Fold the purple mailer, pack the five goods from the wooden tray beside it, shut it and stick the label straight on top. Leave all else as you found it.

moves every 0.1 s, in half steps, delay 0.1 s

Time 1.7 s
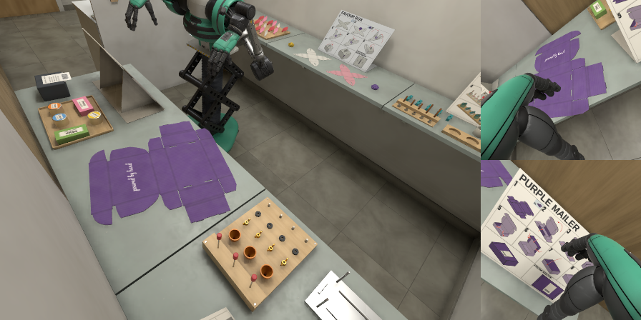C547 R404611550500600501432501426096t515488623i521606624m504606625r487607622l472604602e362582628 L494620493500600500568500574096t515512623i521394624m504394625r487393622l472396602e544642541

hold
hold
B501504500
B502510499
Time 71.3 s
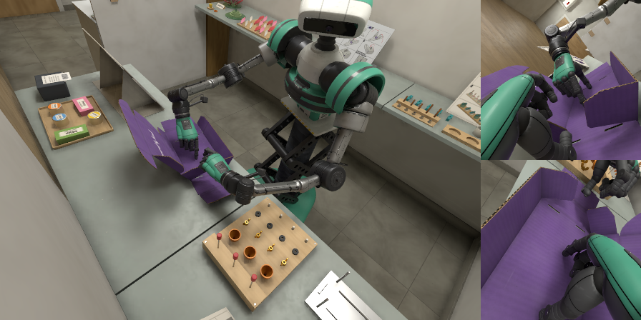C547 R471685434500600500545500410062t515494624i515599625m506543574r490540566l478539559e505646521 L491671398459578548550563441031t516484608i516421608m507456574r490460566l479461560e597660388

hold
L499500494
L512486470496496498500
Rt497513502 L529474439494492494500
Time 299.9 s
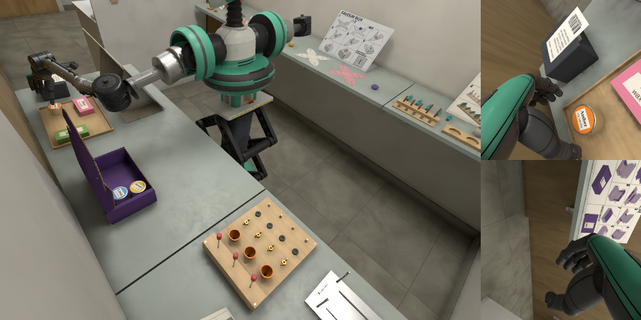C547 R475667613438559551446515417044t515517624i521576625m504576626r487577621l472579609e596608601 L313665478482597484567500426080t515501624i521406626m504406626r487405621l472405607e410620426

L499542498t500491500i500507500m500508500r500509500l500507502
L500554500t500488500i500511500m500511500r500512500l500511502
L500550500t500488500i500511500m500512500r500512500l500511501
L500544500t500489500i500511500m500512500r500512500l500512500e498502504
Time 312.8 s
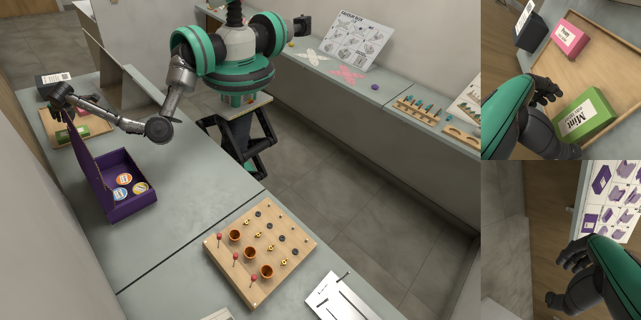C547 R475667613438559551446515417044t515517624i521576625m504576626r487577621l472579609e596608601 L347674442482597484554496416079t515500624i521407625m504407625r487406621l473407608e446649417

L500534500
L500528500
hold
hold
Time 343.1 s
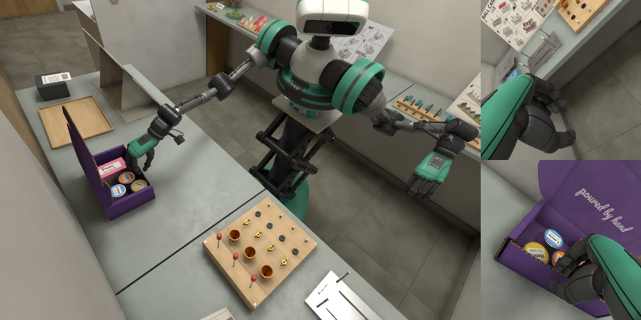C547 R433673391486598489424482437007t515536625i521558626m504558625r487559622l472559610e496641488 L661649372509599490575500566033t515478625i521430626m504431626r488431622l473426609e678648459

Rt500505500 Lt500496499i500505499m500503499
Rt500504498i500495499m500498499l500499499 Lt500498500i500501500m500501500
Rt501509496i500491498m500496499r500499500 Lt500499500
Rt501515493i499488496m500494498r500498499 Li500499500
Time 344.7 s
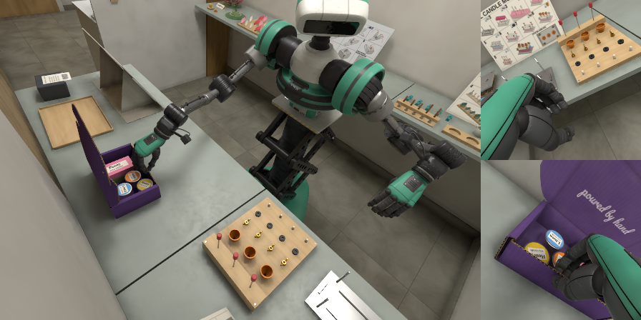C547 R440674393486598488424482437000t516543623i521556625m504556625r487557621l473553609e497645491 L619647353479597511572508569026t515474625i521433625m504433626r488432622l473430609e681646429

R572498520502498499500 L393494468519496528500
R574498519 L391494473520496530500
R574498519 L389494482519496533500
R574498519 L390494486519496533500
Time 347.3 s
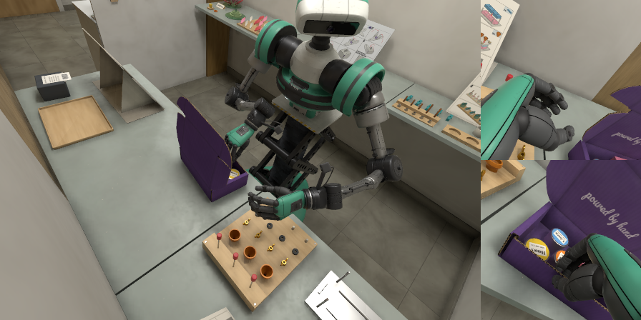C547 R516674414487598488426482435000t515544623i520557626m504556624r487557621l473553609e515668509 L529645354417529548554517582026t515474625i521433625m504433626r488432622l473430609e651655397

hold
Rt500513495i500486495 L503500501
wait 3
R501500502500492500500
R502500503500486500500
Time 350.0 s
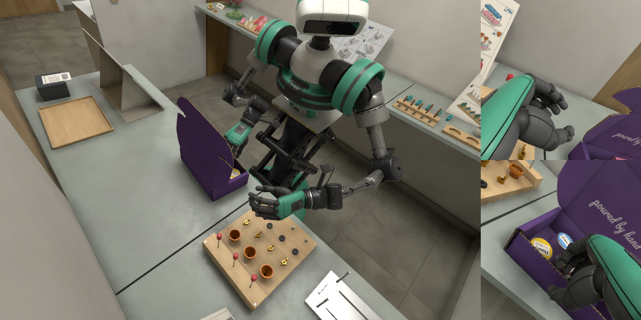C547 R515673415489598486440482422026t515527624i521568625m504567625r487567622l472569609e512667514 L530645354417529548554517582026t515474625i521433625m504433626r488432622l473430609e651655397

hold
R500482500r500501500
R498448501
R486430515491502493500
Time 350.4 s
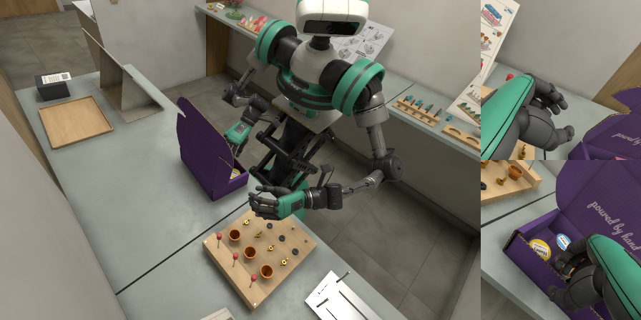C547 R515671415489598486440482422026t515526624i521568625m504567625r487568622l472569609e511667514 L530645354417529548554517582026t515474625i521433625m504433626r488432622l473430609e651655397

R463436540476506484500
R444454563462510476500
R434464574455512471500
R431470576454512469500e522496645 L499498503
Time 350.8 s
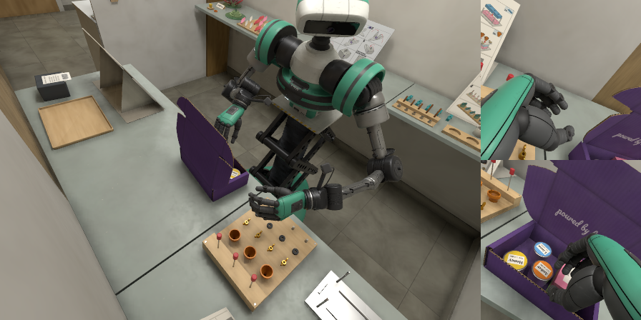C547 R506658425503593464432475431026t515526624i521568625m504567625r487568622l472569609e511668529 L530645354417529548554517582026t515474625i521433625m504433626r488432622l473430609e651655397

R432472575454514469500e535488642
R429476569454514469500e549484627
R423480562454514469500
R412484556454514469500
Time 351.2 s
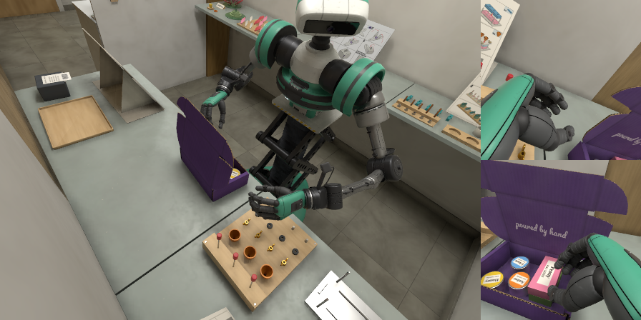C547 R493652437516577438421472445026t515526624i521568625m504567625r487568622l472569609e517666551 L530645354417529548554517582026t515474625i521433625m504433626r488432622l473430609e651655397

R404488550454514469500
R398492544452514470500 L496500505500498500500
R395492539452514470500 L490500511501494502500
R401492526461510474500 L484500516501492502500e509492495
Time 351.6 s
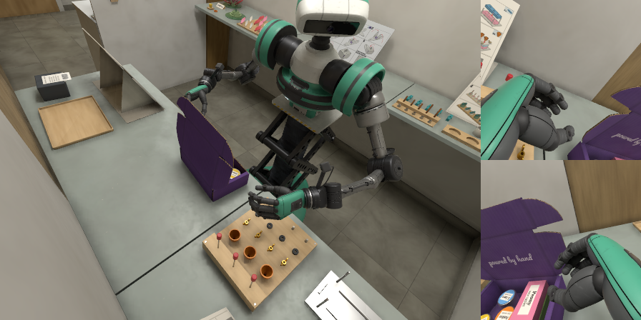C547 R473649446523547415411476462026t515526624i521568625m504567625r487568622l472569609e526663563 L529645354417529547553517583026t515474625i521433625m504433626r488432622l473430609e651655397

R416490499473504481500 L482500517501492502500e508490493
R433488470484496489500 L482502517501492502500
R452486450495488496500 L482502517501492502500
R471488454500488500500 L483500519501492502500
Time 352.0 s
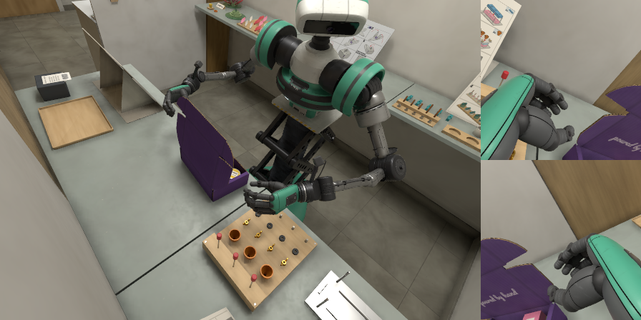C547 R457646443528528408408481466026t515526624i521568625m504567625r487568622l472569609e519661561 L525646358414528542548517586026t515474625i521433625m504433626r488432622l473430609e652653396

R490494476 L483498519502492503500e492512510
L483500519502492503500e486520515
L484498521499492503500
L483500519499492503500
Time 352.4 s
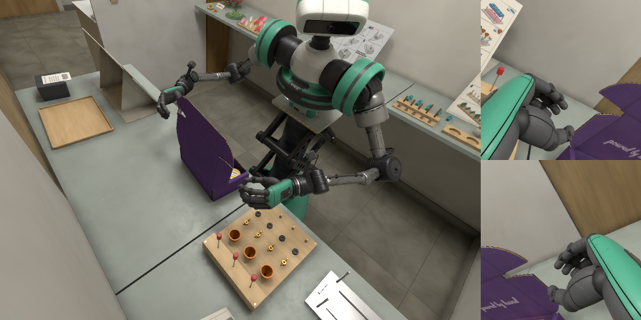C547 R454645439532528409409481462026t515526624i521568625m504567625r487568622l472569609e512660555 L521646362411526538543517589026t515474625i521433625m504433626r488432622l473430609e651656398

L482500517501492502500
L487502513501494502500
L494498506
hold
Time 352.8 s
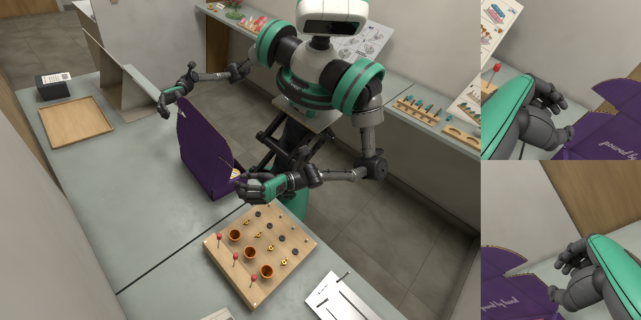C547 R454645439531529409409481462026t515526624i521568625m504567625r487568622l472569609e512660556 L518646365409524533538518591026t515474625i521433625m504433626r488432622l473430609e645663405

hold
L500500500
R507500491 L490500506
R523502475 L472498519
R534504464 L458496527
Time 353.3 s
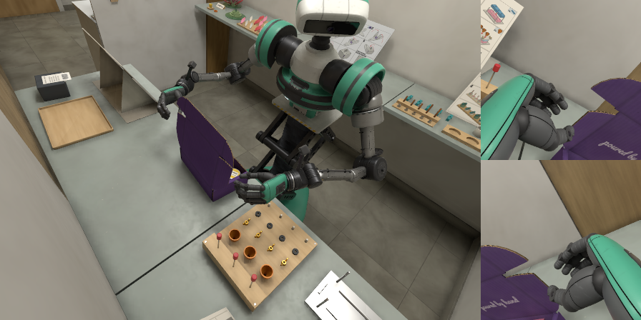C547 R455645438531529409409481462026t515526624i521568625m504567625r487568622l472569609e512660555 L518646365409524533538518591026t515474625i521433625m504433626r488432622l473430609e644664406

R538504459 L453496530
R529502467 L463494524
L482496513
R505498497
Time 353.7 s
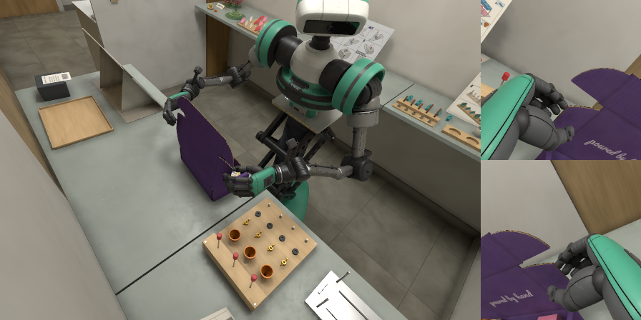C547 R462646431531529409409481462026t515526624i521568625m504567625r487568622l472569609e513663551 L509645370409524533538518591026t515474625i521433625m504433626r488432622l473430609e634669409

hold
hold
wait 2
R500502500
hold
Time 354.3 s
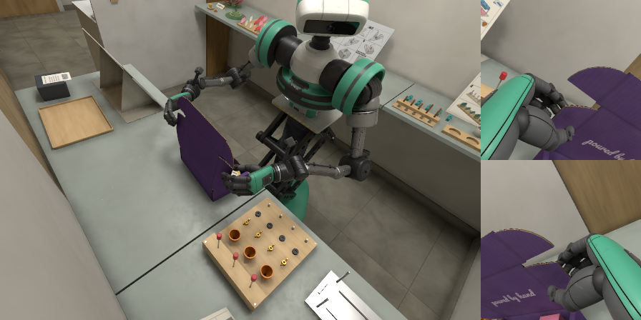C547 R463645430531529409409481462026t515526624i521568625m504567625r487568622l472569609e514664550 L508645371409524533538518591026t515474625i521433625m504433626r488432622l473430609e634669410

R500502500
hold
hold
Rt500502500i500498500m500498500r500496500l500497500 Lt500497500i500503500m500503500r500504500l500503500
Rt500504500i500496500m500496500r500494500l500495500 Lt500494500i500505500m500506500r500506500l500505500
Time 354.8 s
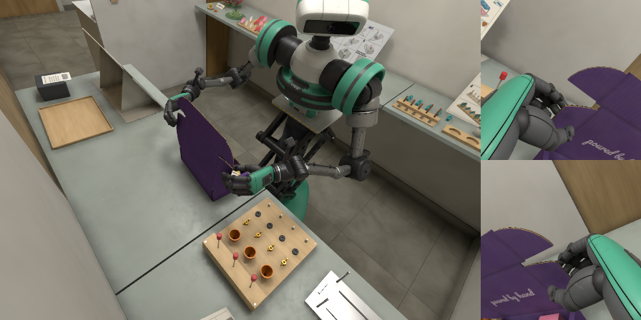C547 R462646430531529409409481462026t515526624i521568625m504567625r487568622l472569609e514664550 L508645371409524533538518591026t515474625i521433625m504433626r488432622l473430609e634669410

Ri500496500m500495500r500494500 Li500505500r500506500l500505500
Rt499503500i500496500m500495500r500494500l500495500 Lt500495500i500505500m500506500r500506500l500505500
Rt499503500i500496500m500495500r500494500l500495500 Lt500495500i500505500m500506500r500506500l500505500
Rt500503500i500495500m500495500r500494499l500496500 Lt500495500i500505500m500506500r500506500l500505500
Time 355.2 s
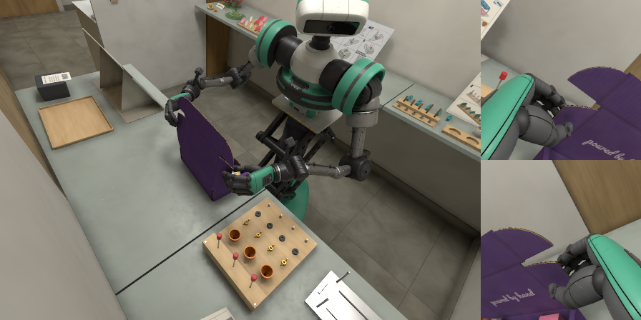C547 R462646430531529409409481462016t515531624i521563625m504561625r487561622l472563609e514664550 L508645371409524533538518591012t516467625i521439626m504440626r487440622l472437609e634669410

Rt500503500i500495500m500495500r500499499l500495500 Lt499495500i500505500m500506500r500506500l500505500
Rt500504500i500495500m500495500l500495500 Lt499495500i500506500m500506500r500506500l500505500
Ri500495500m500495500l500495500 Lt500500499i500506500r500502499l500505500
Rt500504500i500495500m501500500l500495500 Lt501492497i500503498m500502498r500503499l500507500
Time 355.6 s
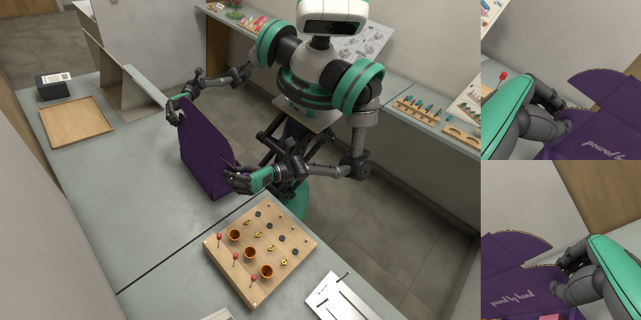C547 R462646430531529409409481462007t515535624i521557625m504556626r487559621l472557609e514664550 L509645371409524533538518591002t515464625i521446626m504447626r487446623l472443609e634669410

Rt500504500i500495500 Lt502477491i499509496m500505497r501504498
Rt500504501i500496500m500501500 Lt504465483i499514492m500508495
Rt500504500i500499499 Lt505463481i498516492m501510495r501506497
Rt500505498i499494498m500498499l501498500 Li497517491m501511494l500501500
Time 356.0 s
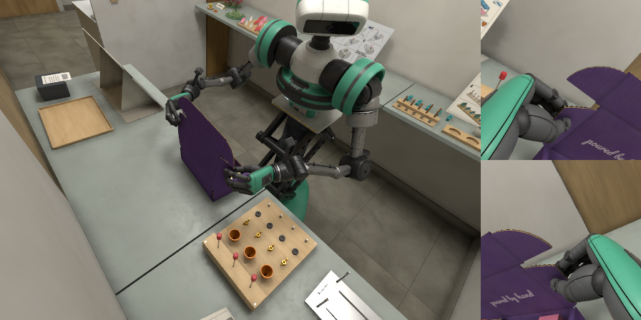C547 R462646430531529409409481462002t515538625i521554626m504556626r487559621l472553609e514664550 L508645371409524533538518591000t516461624i525449624m504448625r488447622l472449609e634669410

Rt502519492i499487495m500494497r500498500l500497500 Li494516492
Rt504530484i498479491m501491495r501497499
Rt505534481i498477489m501490495r501496499l500499500 Li499517491
Rt504533482r501496499l500499500
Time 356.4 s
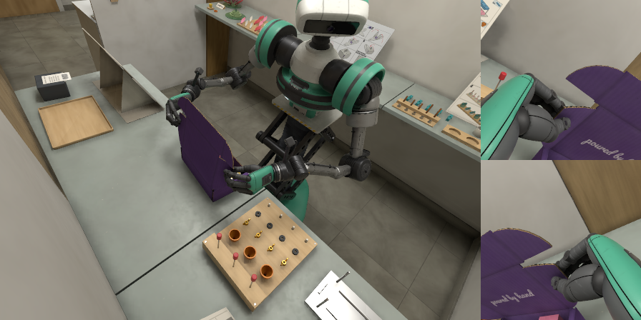C547 R463646430532529409409481462000t516542623i521553626m505555625r488557621l472550609e514664550 L508645371409524534538518591000t515460624i520448625m504448625r487447622l472450609e634669410

Ri498476488r500497499
Re478476522
Rr500497499e457452541
R500498500e449440544
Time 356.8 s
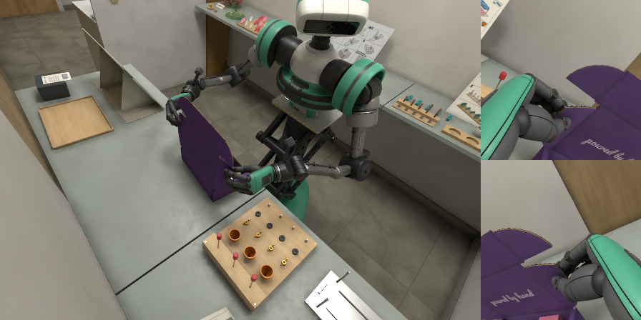C547 R463646430531529409409481462000t515542623i521553626m505554625r488556621l472549609e512662552 L508645371409524534538518591000t515460624i523448624m504448625r487447621l472450609e634669410

Re454440536
Re459442529
Re465446523
Re471452517
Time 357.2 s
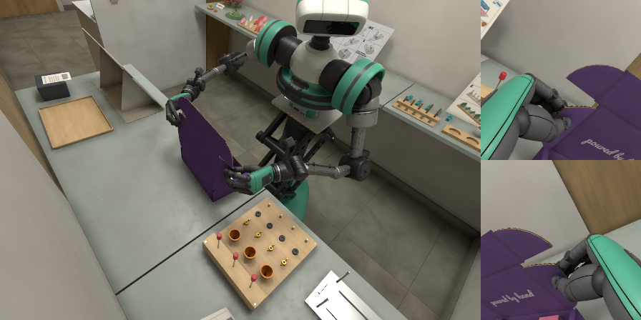C547 R462646430531529409409481463000t515542623i521553626m505554625r488556621l472549609e503650560 L508645371409524533538518591000t516460624i523448624m504448625r487447621l472450609e634670410

Re477458511
Re480464509
Re483470507
Re485474506
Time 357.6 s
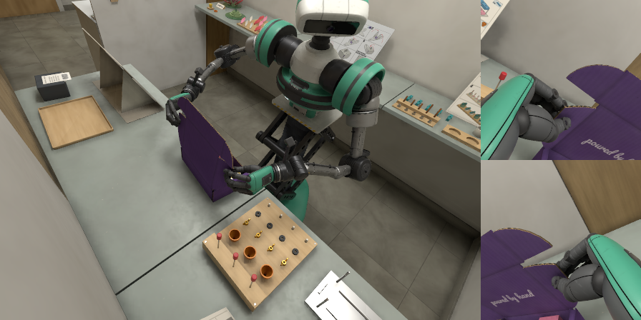C547 R462646430531529409409481463000t515542623i521553626m505554625r488556621l472549609e498642562 L508645371409524533538518591000t516460624i523448624m504448625r487448621l472450609e634669410

hold
Re490480503
R503498501
Re490480503
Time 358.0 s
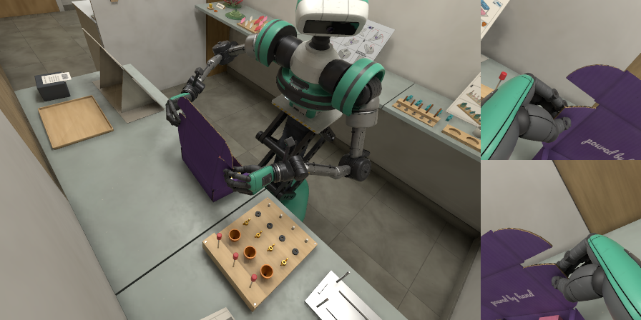C547 R462646430531529409409480463000t515542623i521553626m505554625r488556621l472549609e495637563 L508645371409524533538518591000t516460624i523448624m504448625r487448621l472450609e634670410

R506500499501508497500 L500500500502498499500
R509500499499522494500 L499498498505492497500
R511502503499532491500 L497498499507490496500t504466481i497518491m501511494r501504498
R509502504499536491500 L498498501507488496500
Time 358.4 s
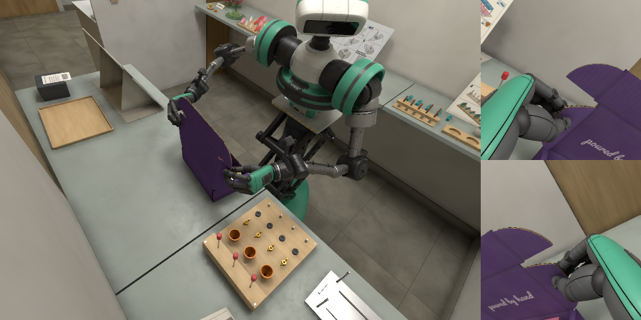C547 R463646430523528407406483472000t515542623i521553626m505554625r488556621l472549609e497641563 L508645371408525531535515592000t516460624i522448624m504448625r487448621l472450609e632671411

R511502503499538491500t505532482m499491496r500496498 L499498503505484497500
R513502502498538492500 L500500504505480497500
R513504502498538492500 L501500506506476499500e467518559
R513504502498536492500 L501500506506474499500e471514554
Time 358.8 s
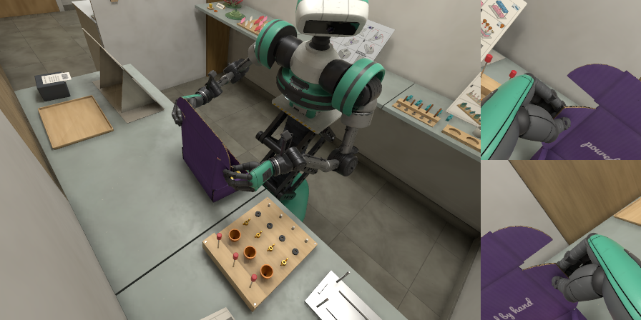C547 R465646430499526404401488498000t515542623i521553626m503555625r487557621l472549609e511659557 L508645371406526521524511596000t515460624i520448624m502448625r488447621l472450609e626675421

R516504500500536493500e562552443 L499500510506472499500e473510553
R520504498500534493500e558544440 L499500514507472496500t504465481m503512493e470508555
R522504494500532493500e554538438 L498500520507472496500e470506555
R523504491500528493500 L497498523506474499500e473504548
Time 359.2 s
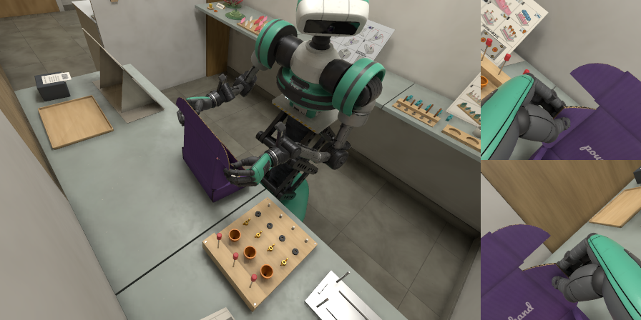C547 R468646430474527407403493525000t515542623i521553626m503555625r487557621l472549609e527672542 L508645374404527501503507600000t515460624i520448624m507448625r488447622l472450609e619677435

R525504488500524496500 L495498526504478500500m498510494e479502543
R528504484500518496500 L493498527503482501500e481500539
R527504479499512498500 L489498529501488502500e483500531
R524504474499506498500e506504471 L484498528501492502500m501511494r500502499e488500519
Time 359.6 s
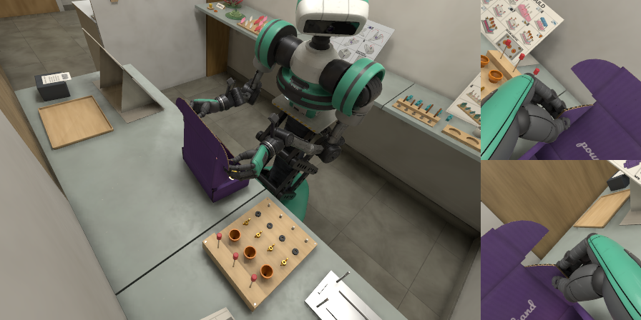C547 R472646429462527412408495538000t515542623i521553626m503554625r487556621l472549609e533676535 L507645378404527488489505599000t514460624i520448625m504448625r488449621l472450609e616678441

R522504471499502498500e497502476 L481500527e489498509
R519504470499500498500t504531483i498474487m501492496e499500475 L480498528500500500500e492498502
R515504475i498475488m501494497r500500501 L482498525e495500499
R512504481502496499500 Lt503467482i499521490r500500501e495500496
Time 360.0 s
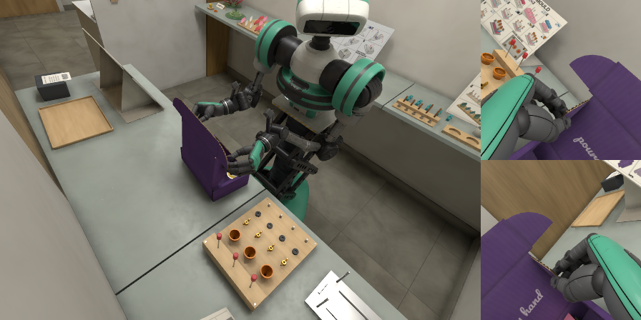C547 R475646426457526413410496543000t517541624i521555627m503554625r488552619l472549609e535676529 L506645381405527483484505599000t516459624i520446625m507446625r488450620l472450609e614678444

L486498515t504466481i499520491m498513495r500502499
Rt502531483r500498500
hold
hold
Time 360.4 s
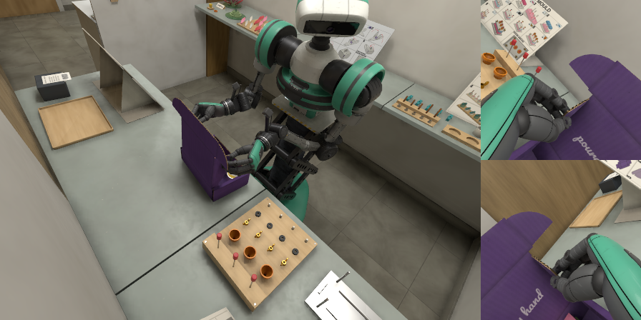C547 R475646426456527414411496544000t517541624i521556627m503555625r488552620l472549609e535677528 L505645381405527482483505598000t517459624i522445625m504446626r488450620l472450609e613678444

R504504495498490501500t500521490i498482493m501495498 L495500508499510503500t502476489i498513494m500508496r500501500e516500479
R502506503498488504500t500505499i500495499m500499500r500501500 L501500502498512504500t500494498i499503499m500502499r500501500e528502465
R498506508498486504500t500499500i501501500m500501500l500501500 L507502496498512504500t500501500i500499500m500499500r500499500l500499500e536502458
R494506513499488503500t500499500i501501500m500502500r500502500l500502500 L509502492498512504500t500501500i501498500m501498500r500498500l500498500e539500456
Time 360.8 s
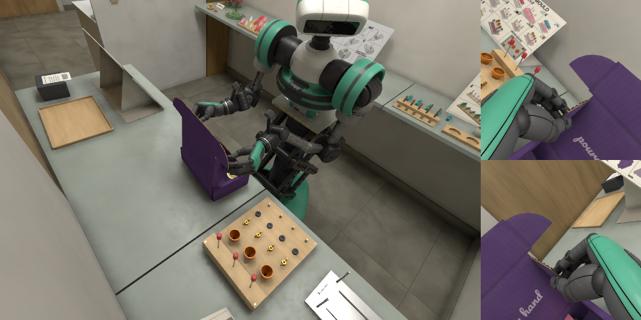C547 R474646427458525413409495542000t517540624i521557627m503555625r488551620l472549609e535676530 L506645381405526485486505599000t517460624i522445625m504446626r487450620l472450609e616678442

R490506515499486505500t500498500i500502500m500503500r500503500l500503500 L509502488495514503500t500501499i501498500m501497500r500497500l500497500e544496449
R489504513500482507500t500498500i500503500m500503500r500503500l500503500 L510502485493516504500t500502500i500497500m500497500r500497500l500497500e547494442
R489504513500482507500t499493500i500508499m500506500r500508500l500507500 L511502484493518504500t500507500i500493500m500492500r500492501l500493500e546492445
R489502513497482506500t499488500i500511498m500511500r500515501l500514500 L511502484494518506500t499512501i499489500m500488500r499485501l500484500e546490452
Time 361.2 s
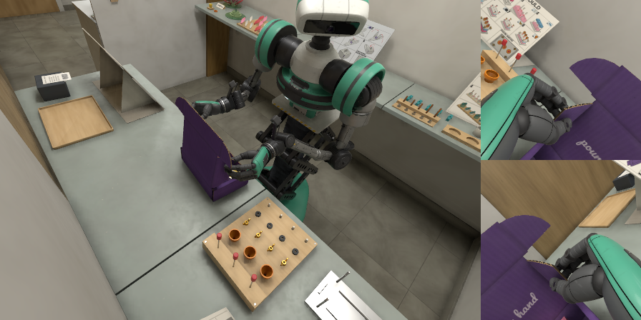C547 R473647430466523409406491532006t517538624i521560627m503558625r488555620l472553609e532674539 L508646378403523493495509599005t517463624i523442625m504443626r487446620l472447609e624677432

R491502519497482506500t499483500i499514498m500514500r500521500l500519501 L517504485496518505500t499516500i499486500m500487499r500479500l500483500
R494502525496482505500t499488500i500509499r500513501 L522506487496518505500m500490499r501484500l500488500
R496502528496480505500t499493500i500504500r500505500l501510500 L525502488496518505500r501493500l501491500
R495502526496478505500m501502500 L524504486496522505500r500500501
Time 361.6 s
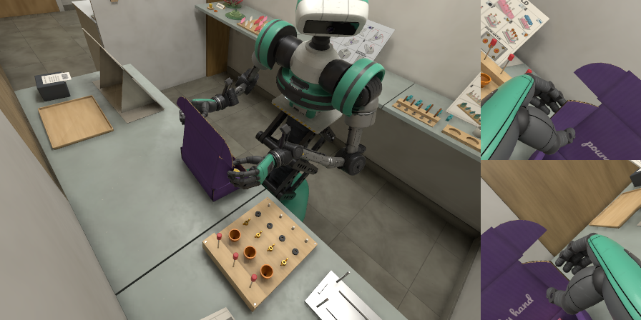C547 R471648434478519404403488520036t516522624i521573625m503572625r487575621l472572610e528670550 L512646376402519505508512599036t516478624i522427625m504428625r488425621l472429609e634674422

R487502522496468505500r500499500 L517504481497532506500
R478502518494458506500 L509502476497544506500r500501500
R471498510494450506500l500501500 L500498472497550506500
R469498502496448505500 L492498470499552505500
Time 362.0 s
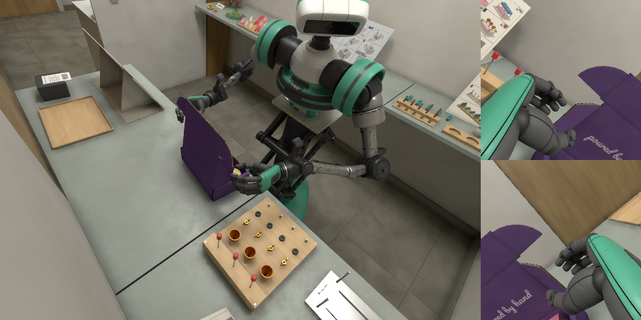C547 R469648438502515401401485496038t515520624i521573625m504574625r487574621l473575610e521660564 L515646373406515530532516593038t515480624i522427625m504427625r487426622l473424609e647663405

R469494499497454502500 L492498470499546505500
R474496499497462502500 L496498470499538503500
R477496497497464502500 L496500474499536503500
R479496492497460499500e442454476 L489498477499540503500
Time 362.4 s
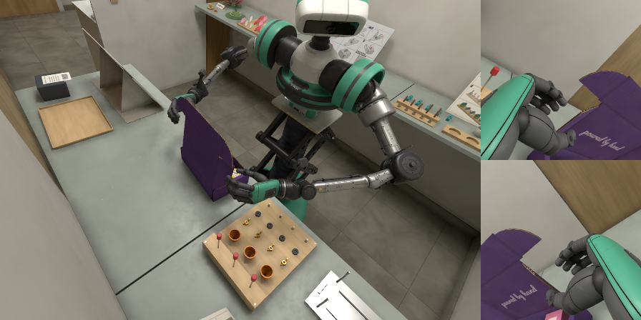C547 R464647438533512406408482466038t515520624i521573625m504574625r487574621l473576610e506645568 L514645368419511557559518579038t515480624i522427625m504427625r488426622l473424609e648636381

R476496484497454499500 L478498483501546502500e427468466
R474498480497450499500 L471498487500552500500e409488475
R475498477497448499500 L468500489502554499500
R482498473498446497500 L466496494503554501500
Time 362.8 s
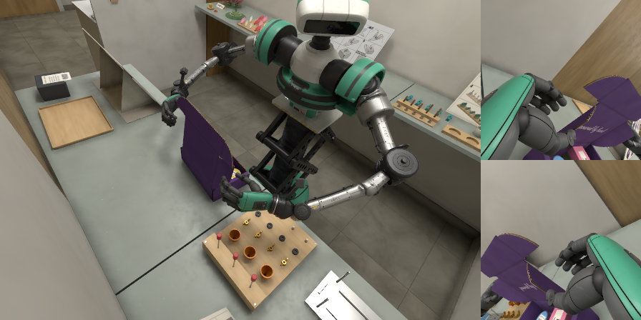C547 R461647435562509422424481437038t515520624i521573625m504574625r487574621l473576610e494638560 L511645365443510581581519555038t515480624i522427625m504427625r488426622l473424609e634627373

R492498470500448496500 L467498503505552501500
R498498478500464496500 L477498504504536500500
L492498502502516499500
hold
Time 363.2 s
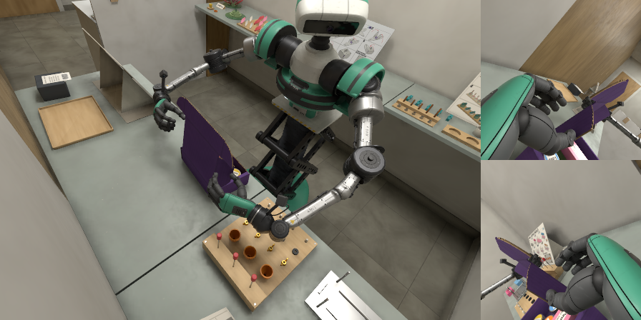C547 R460646431583506445446482417038t515520624i521573625m504574625r487574621l473576610e486639542 L506645365470506595594518528038t515480624i522427625m504427625r488426622l473424609e609628373

R504496502501500502500
hold
hold
hold
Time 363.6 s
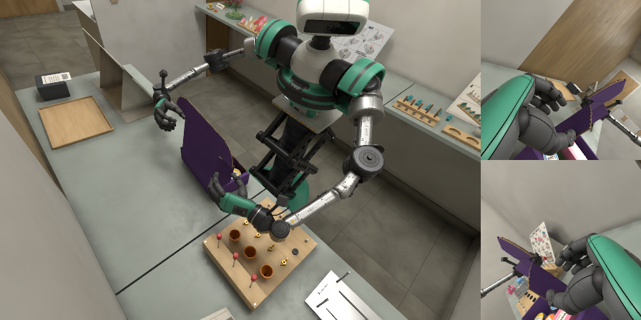C547 R460646431583507445447482417038t515520624i521573625m504574625r487574621l473576610e486639541 L506644366471507595594518528038t515480624i522427625m504427625r488426622l473424609e608627373

L500500500
R503498501
hold
hold
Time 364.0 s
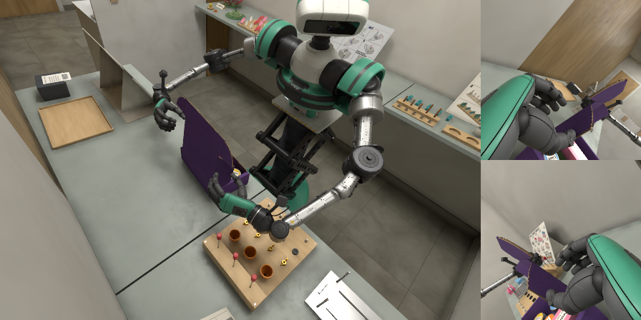C547 R460646431583507445447482417038t515520624i521573625m504574625r487574621l473576610e486639541 L506644366470506595594518528038t515480624i522427625m504427625r488426622l473424609e608627373

hold
R507498491500496500500 L491498505499506498500
R512498481502490499500 L486498511499510498500
R514498476504488500500 L480498514501512497500
R513500478504490500500 L480500514501510497500
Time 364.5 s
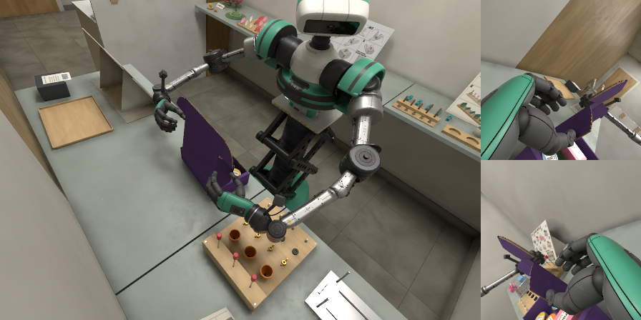C547 R462646429586507449450483415038t515520624i521573625m504574625r487574621l473576610e485639537 L504644367475507597596517524038t515480624i522427625m504427625r488426622l473424609e602627375

R515500486501492502500 L490498518499506498500
R518500494 L502500522498502501500
R521500497498500501500 L506502526
R521502497 L505502527498500501500t499500501
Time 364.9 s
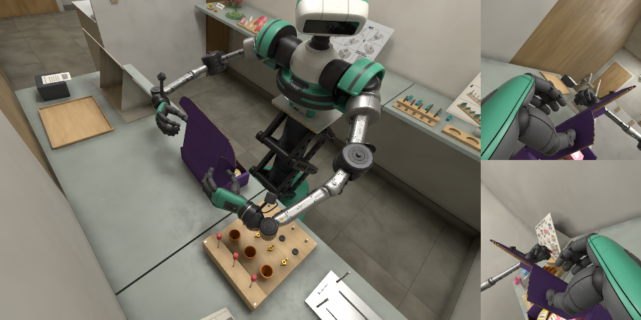C547 R465646426588508453455484412038t515520624i521573625m504574625r487574621l473576610e485639536 L503645371479507597597516520038t516479624i522427625m504427625r488426622l473424609e603627375

R519502493498500501500 L500502528498500501500
R520502491 L496502525
R523502489499500503500 L495502526499500503500t499500500
R523502489498502504500 L496502525498500504500
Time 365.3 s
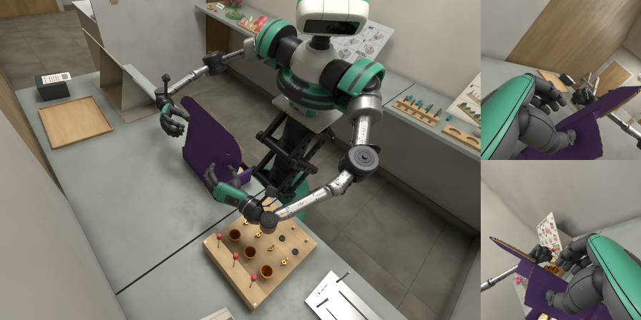C547 R469647425588508453455483413039t515520624i521573625m504574625r487574621l473576610e485640537 L503645375479508597597517520039t515480625i522427625m504427625r488426622l473424609e605628374

R524502490495502508500 L497502527495500508500
R524504493492500510500 L497504527492500510500
R522508498489494516500 L504508526486504515500t499497499
R521512504487490522500t499502500 L509514523482510520500
